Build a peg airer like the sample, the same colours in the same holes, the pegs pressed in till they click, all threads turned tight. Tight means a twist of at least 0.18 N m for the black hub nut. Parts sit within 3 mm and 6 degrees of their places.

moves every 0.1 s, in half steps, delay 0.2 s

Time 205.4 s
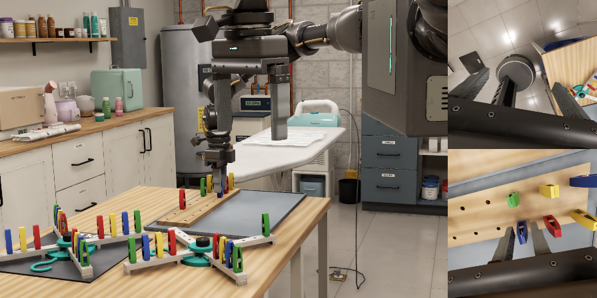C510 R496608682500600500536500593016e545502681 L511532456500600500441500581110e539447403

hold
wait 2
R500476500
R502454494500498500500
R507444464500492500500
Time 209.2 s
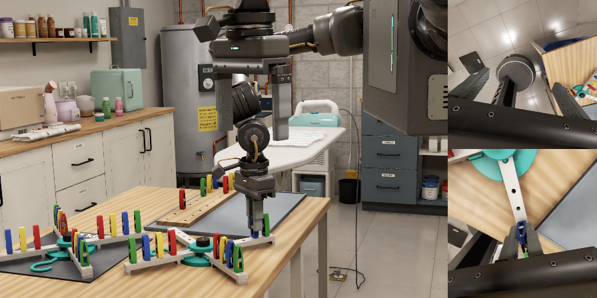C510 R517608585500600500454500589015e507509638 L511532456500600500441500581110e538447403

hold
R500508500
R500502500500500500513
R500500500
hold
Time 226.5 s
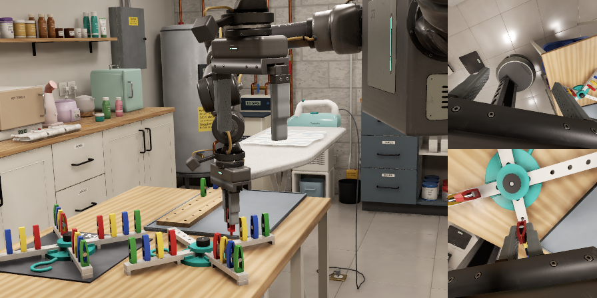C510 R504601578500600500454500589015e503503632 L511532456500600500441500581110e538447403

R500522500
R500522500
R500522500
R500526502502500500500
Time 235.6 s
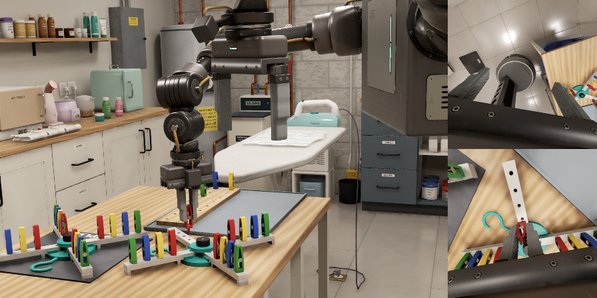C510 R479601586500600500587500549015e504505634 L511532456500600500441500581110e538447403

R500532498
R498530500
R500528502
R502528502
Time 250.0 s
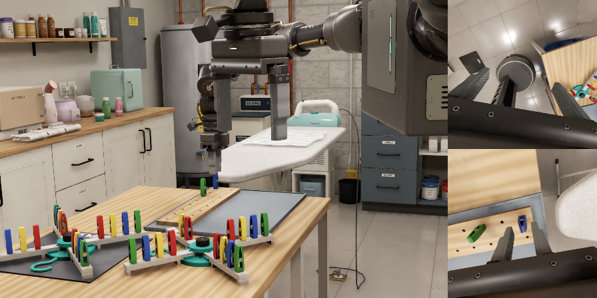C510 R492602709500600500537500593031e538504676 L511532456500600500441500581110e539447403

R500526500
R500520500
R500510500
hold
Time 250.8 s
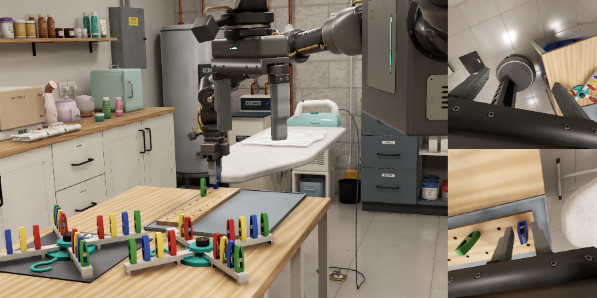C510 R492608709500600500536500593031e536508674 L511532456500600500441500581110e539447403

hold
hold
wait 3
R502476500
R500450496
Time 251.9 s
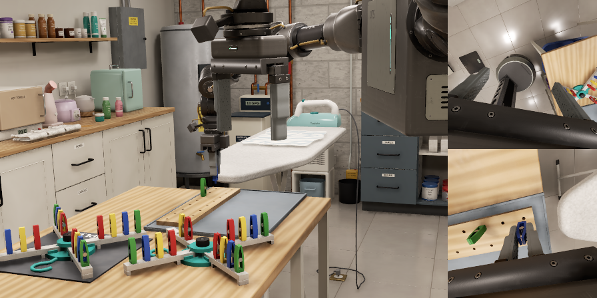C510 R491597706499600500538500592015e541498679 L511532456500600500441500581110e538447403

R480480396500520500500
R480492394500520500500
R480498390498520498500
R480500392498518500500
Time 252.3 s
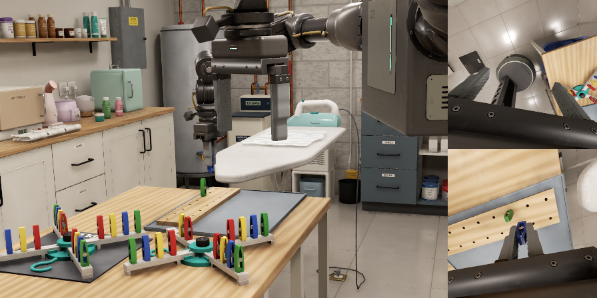C510 R488590687500600501549500587015e543495680 L511532456500600500441500581110e539447403

R478500392498518500500
R480500392498520500500
R482500392500520500500
R480500394500520500500
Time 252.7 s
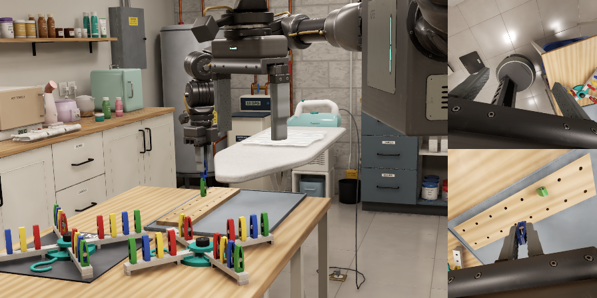C510 R483590664500600500561500579015e536496676 L511532456500600500441500581110e538447403

R480502394498520500500
R480502394498520500500e445502454
R480502392500520500500
R480504394500520500500
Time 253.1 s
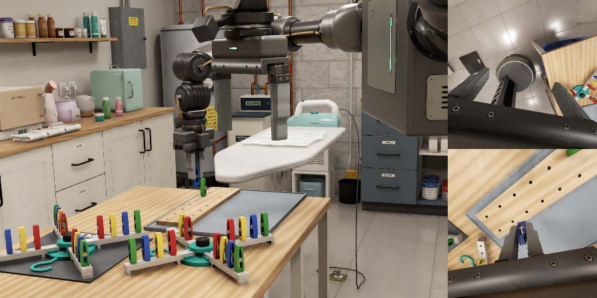C510 R479590641500600500572500569015e526498667 L511532456500600500441500581110e538447403

R480508394500520500500
R480512394498520500500e445506432
R480516396498518500500e449500428
R481522402500518500500e450510422
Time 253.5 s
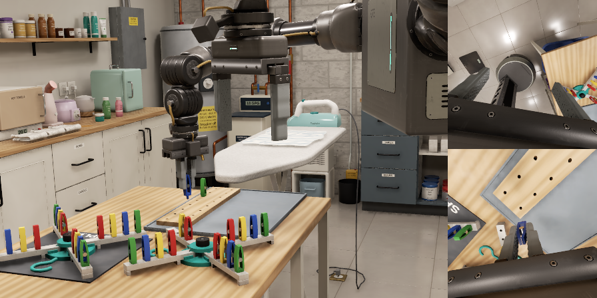C510 R475592618500600500582500558015e515499654 L511532456500600500441500581110e538447403

R487536429500512500500
R493546459
R497532484
R500514498500500500500
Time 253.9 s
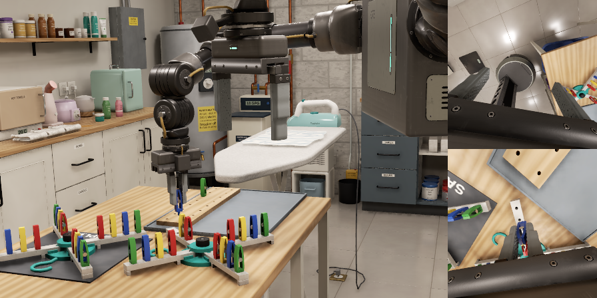C510 R471598600500600500587500549015e507504641 L511532456500600500441500581110e539447403

hold
hold
R500498500500516500500
R500498500500530500500
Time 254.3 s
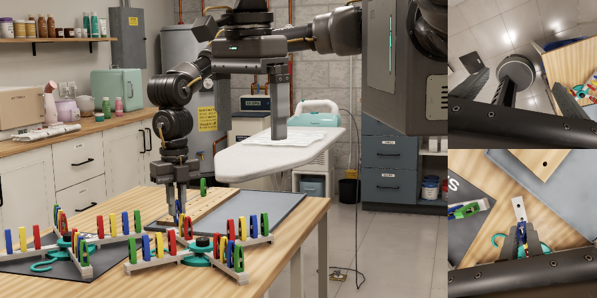C510 R471601599500600500587500549015e507505640 L511532457500600500441500581110e539447403

R500500502500536500500
R500500502500538500500
R502500500500538500500
R502500498500536500500
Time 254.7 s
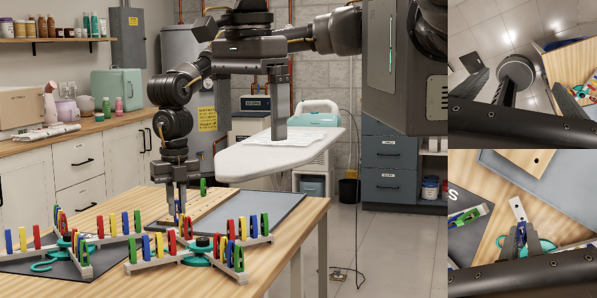C510 R471601599500600500596500529015e507506641 L511532456500600500441500581110e539447403

R500502498500536500500
R500502500500536498500
R500500500500536498500
R500500500500536500500
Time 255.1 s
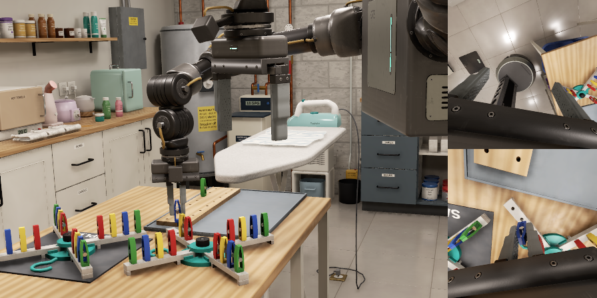C510 R471601599500600500600500502015e508508641 L511532456500600500441500581110e539447403

R500500500500536500500e500498500
R502500500500536500500e496488498
R500500500500536500500
R500500500500536500500e498498498
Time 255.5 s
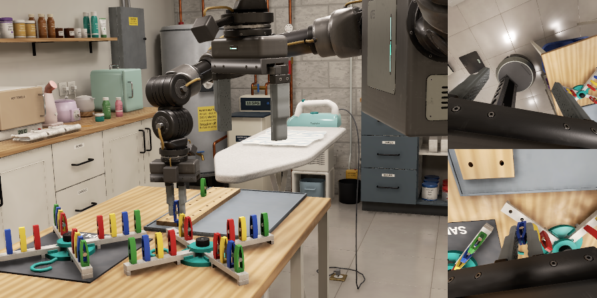C510 R471601599501600500597499475015e508508641 L511532456500600500441500581110e539447403

R500500500500536500500
R500500500500536500500
R500502500500536500500
R500500500500536500500
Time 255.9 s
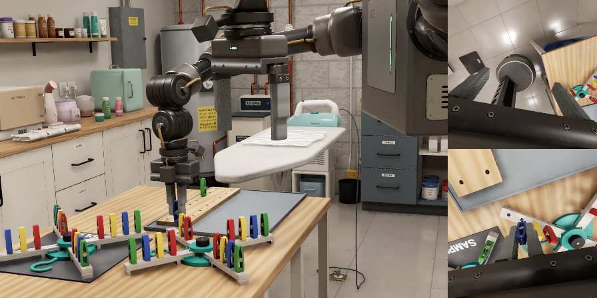C510 R471601599501600500587499450015e508508641 L511532456500600500441500581110e538447403

R502500500500538498500e498498498
R502500500500536498500e494484496
R500500500500536500500
R500500500500536500500
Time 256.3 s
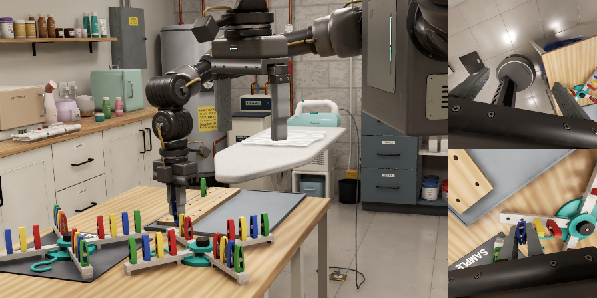C510 R471601599502600500570499428015e507508640 L511532456500600500441500581110e539447403

R500500500500536500500
R500500500500536500500
R500500500500536500500
R500502500500536500500e498496498
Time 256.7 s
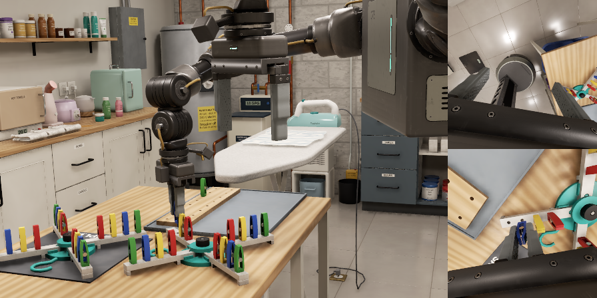C510 R471601599501600499548499412015e508509641 L511532456500600500441500581110e539447403

R500502500500536500500
R500500500500536500500e498492500
R502500500500536498500
R500498500500536498500
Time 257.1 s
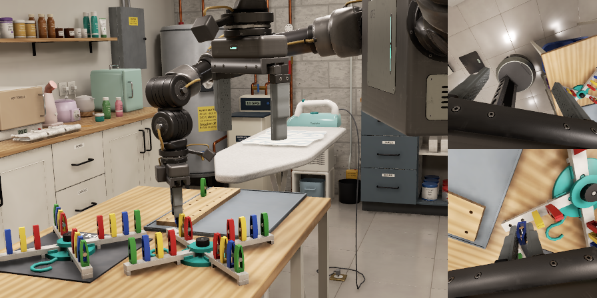C510 R471602599501600499523499403015e508508641 L511532456500600500441500581110e539447403

R500500500500536500500
R500502500500536500500
R502502500500536500500
R500500500500536500500
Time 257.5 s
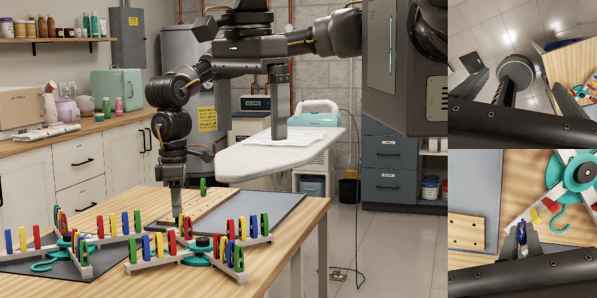C510 R471602599502600499495499400015e508510641 L511532456500600500441500581110e539448403

R500500500500536500500
R500500500500536500500
R500500500500536500500
R500500500500536500500
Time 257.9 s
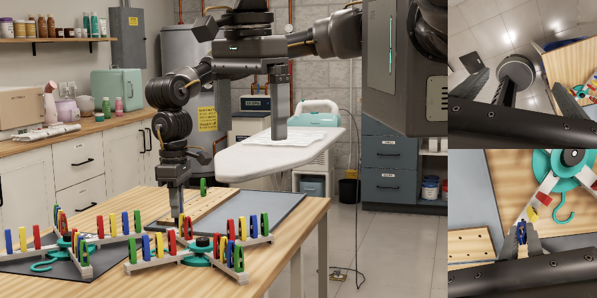C510 R471602599502600498469499405015e509512641 L511532456500600500441500581110e539448403

R500500498500536500500e504524498
R498502500500532500500e512554497
R498504504500518498500e514552497
R500504504500506498500
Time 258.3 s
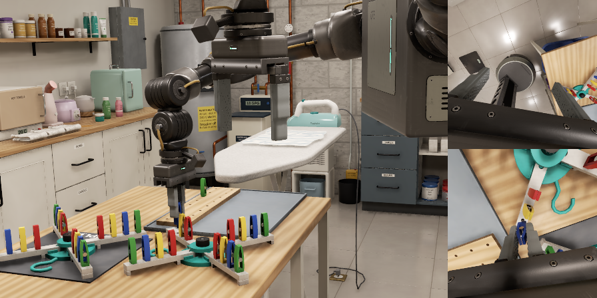C510 R471602599501600498445499417015e510517641 L511532456500600500441500581110e539447403

hold
hold
hold
hold
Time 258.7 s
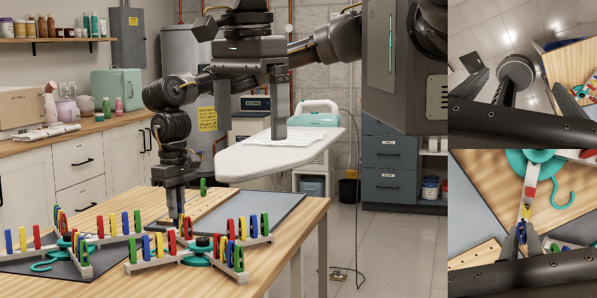C510 R471603599502600498440500420015e511521641 L511532456500600500441500581110e538447403

R500496500500480502500e496482504
R500490500500458502500e490460503
R500484500500442500500e486442501
R502480500500432500500e482432497
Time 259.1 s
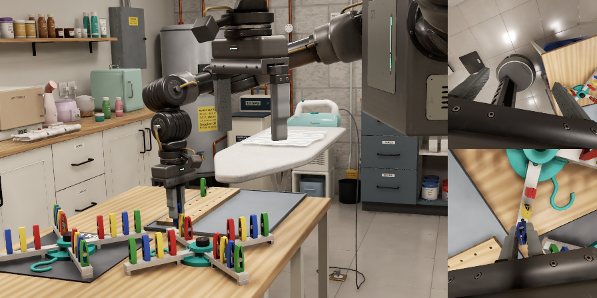C510 R471602599501600498449499414015e510517641 L511532456500600500441500581110e539447403

R502478500500430500500e488442497
R500480500500428500500e494460498
R500486500500428500500e494474496
R502492502500428500500e494482496
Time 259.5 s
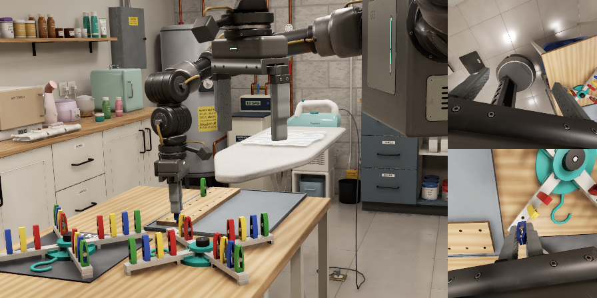C510 R471598599502600499495499400015e507505641 L511532456500600500441500581110e538447403

R500496500500430500500e496488496
R500498500500430502500
R500500500500430502500
R500500500500428500500e496480494
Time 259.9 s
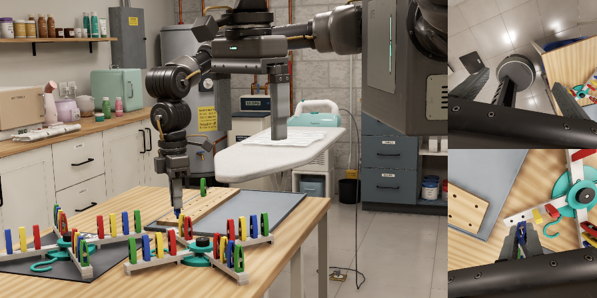C510 R471597599502600500547499412015e507502640 L511532456500600500441500581110e539447403

R500500500500428500500
R500500500500430500500
R502502500500430500500
R500504500500428502500
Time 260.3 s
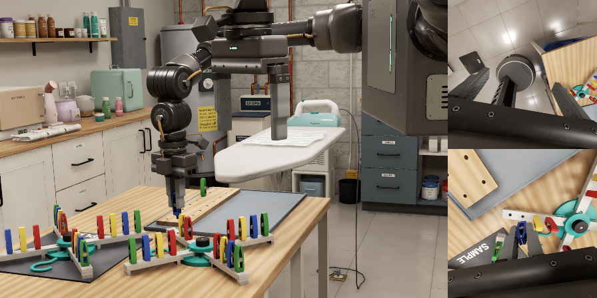C510 R471596599501600500581499442015e506499639 L511532456500600500441500581110e538447403

R500508500500428502500
R500512500498428500500
R500514500498428500500
R500512500500432500500
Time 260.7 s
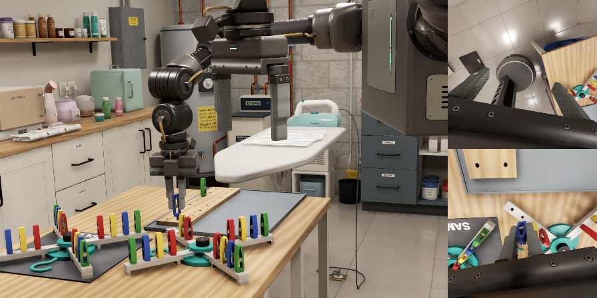C510 R471598599500600501600500497015e506497638 L511532456500600500441500581110e538447403

R502510500500442500500
R500506500500456500500
R500502500500476500500
R500500500500492500500
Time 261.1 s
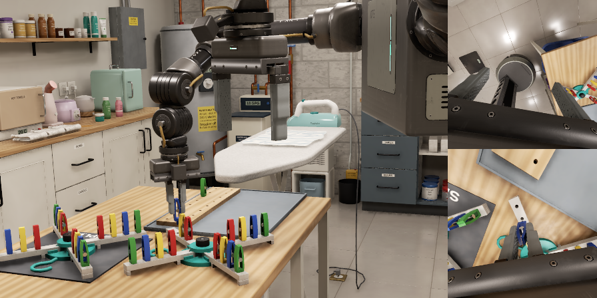C510 R471601599501600500591500542015e505497637 L511532456500600500441500581110e538447403

hold
hold
R500506498500500500500
R500514498500498500500
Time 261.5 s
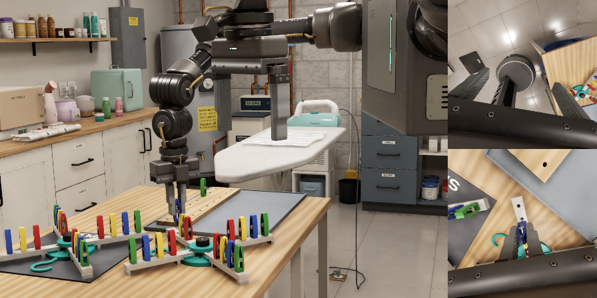C510 R471601599501600500587500549015e505497637 L511532456500600500441500581110e538447403

R500520498
R500524500
R500524500
R500524500
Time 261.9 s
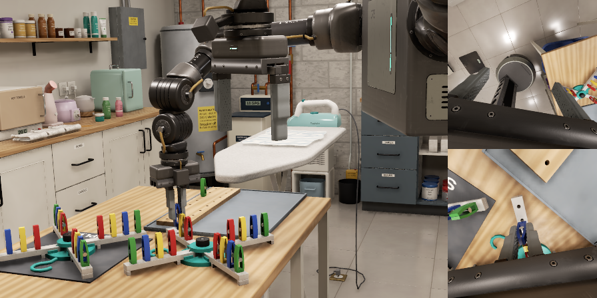C510 R471605599501600500587499549015e505500636 L511532456500600500441500581110e538447403

R502524500
R502526500
R502524500
hold
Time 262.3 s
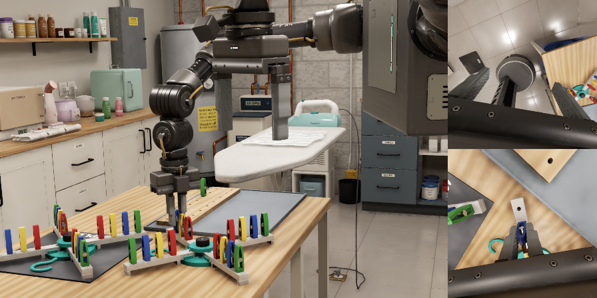C510 R471608599500600500587500549015e504502635 L511532456500600500441500581110e538447403

hold
R500510500
R500502500500500500513
R500500500
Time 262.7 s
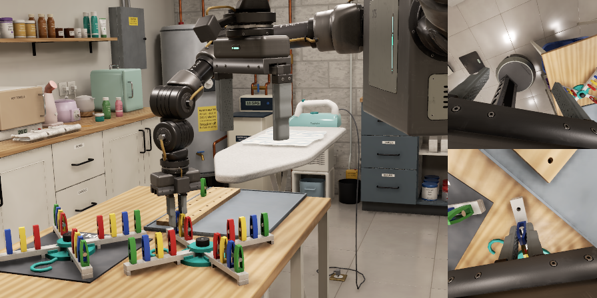C510 R471608599500600500587500549015e504502635 L511532456500600500441500581110e538447403

hold
hold
hold
hold
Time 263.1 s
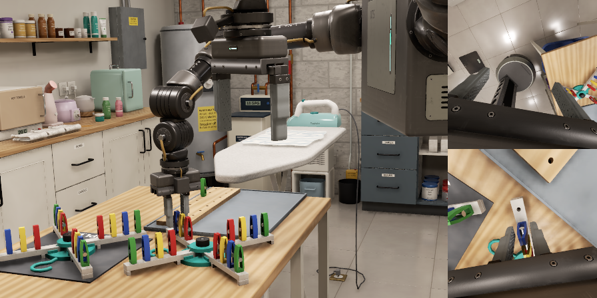C510 R471608599500600500587500549028e504502636 L511532456500600500441500581110e539447403

R500494500
R500472500
R500446504
R503424514500496500500
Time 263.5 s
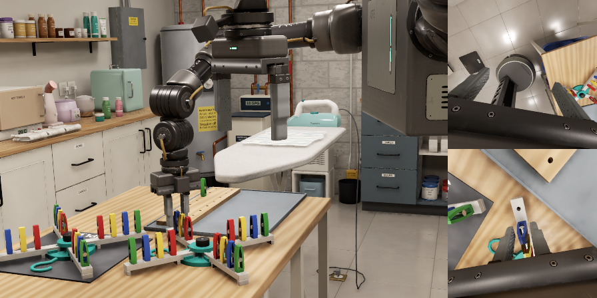C510 R471607599500600500587500549028e505502636 L511532456500600500441500581110e539447403

R506416531498492498503e517434537
R512436561500484498500
R514464587500478500500
R515486601500478500500
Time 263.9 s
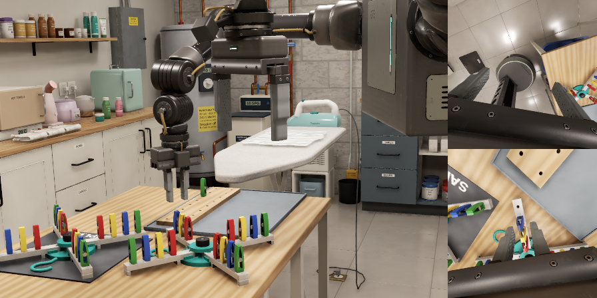C510 R472590606500600500584500555031e508489644 L511532456500600500441500581110e539447403

R516496607500478500500
R516500607500476498500
R514500605500476500500e548506558
R516500607500476500500
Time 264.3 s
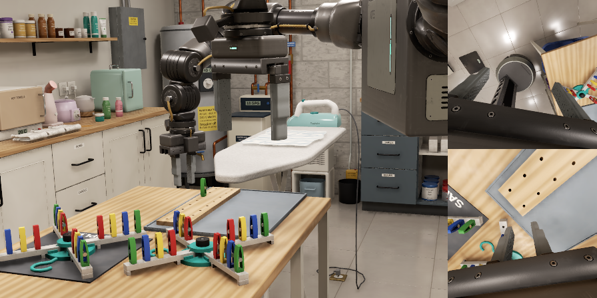C510 R475588625500600500575500567031e516487655 L511532457500600500441500581110e539447403

R516500607500476500500e549510550
R516502607502476500500e549514548
R516504605502476500500e541510537
R516506607500476500500e538514531
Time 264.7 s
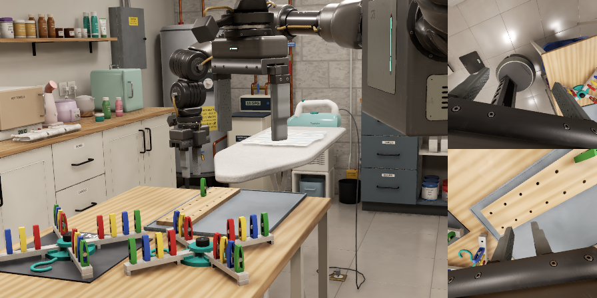C510 R478588651500600500560500580031e529489669 L511532456500600500441500581110e539447403

R514506605500476500500e534514529
R515512603502476500500e525514520
R513520599502478500500e515524515
R512530581500484500500
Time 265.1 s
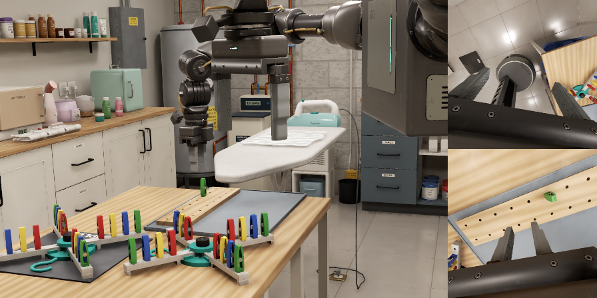C510 R482590674500600500545500589031e536491675 L511532456500600500441500581110e539447403

R508534557500490500500
R502524528502494500500
hold
hold
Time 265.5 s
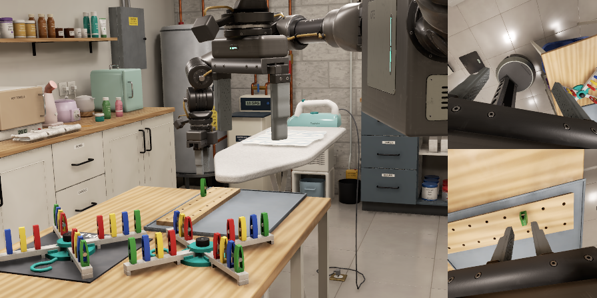C510 R484596686501600499537500593031e537496676 L511532457500600500441500581110e539447403

hold
hold
hold
R500512500
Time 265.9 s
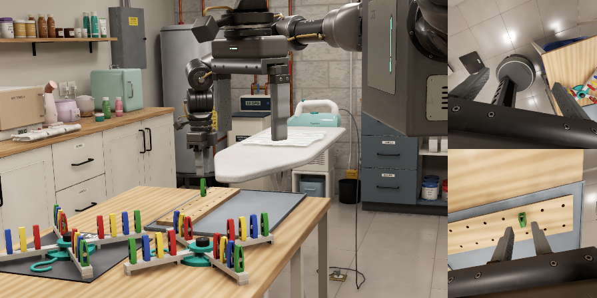C510 R483596686501600500537500593031e536497675 L511532456500600500441500581110e539447403

R502524500500500502500
R502530500
R500530500
R500530498
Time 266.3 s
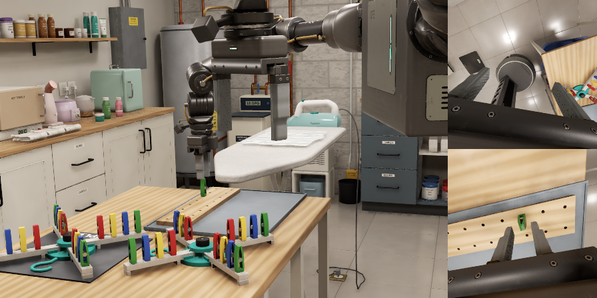C510 R484600687500600500537500593031e536499675 L511532456500600500441500581110e539447403

R500530500
R500526500
R500520500
R498510500
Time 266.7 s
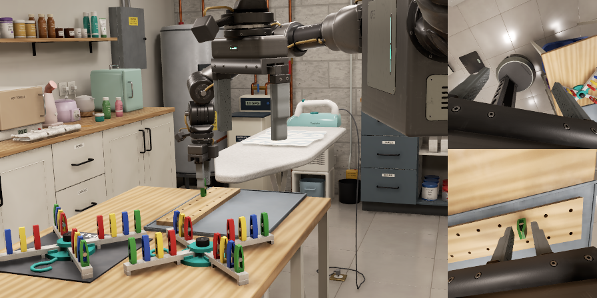C510 R484607686500600500537500593031e535503674 L511532456500600500441500581110e539447403

hold
hold
R502500500500500500469
hold
hold
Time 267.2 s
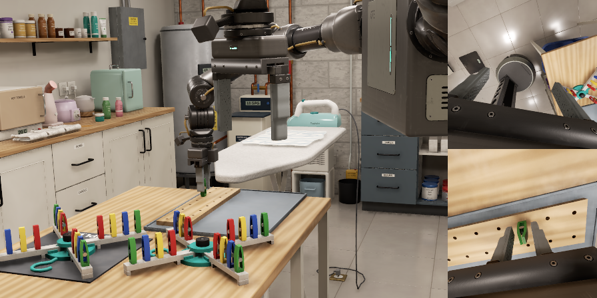C510 R483608686500600500537500593031e534504673 L511532456500600500441500581110e539447403

hold
hold
hold
hold
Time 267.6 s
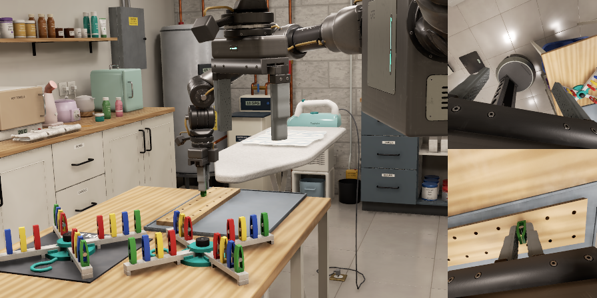C510 R484608686500600500537500593015e534504673 L511532456500600500441500581110e539447403

hold
R500476500
R498454494500502500500
R493450463500508500500
R489462431500514498500
R483476406500520498500
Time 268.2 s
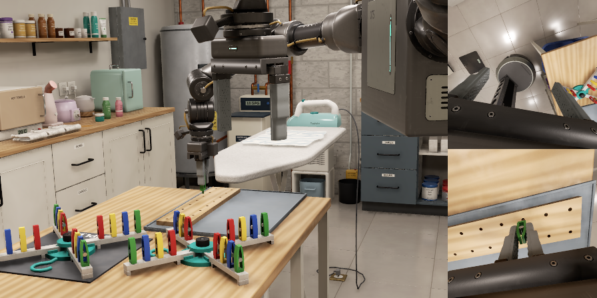C510 R483602685500600500538500593015e535501674 L511532456500600500441500581110e539447403

R478486396498524500500
R478494394498526500500
R480496396500526500500e462498471
R480498394500526500500
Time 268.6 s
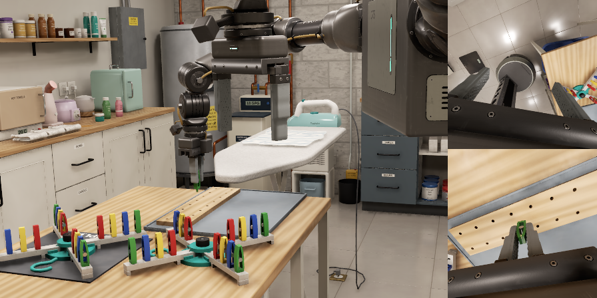C510 R479597663500600500554500584015e532499672 L511532456500600500441500581110e539447403

R480498394500526500500
R480500392498526500500
R478500394498526500500
R480500394498526500500
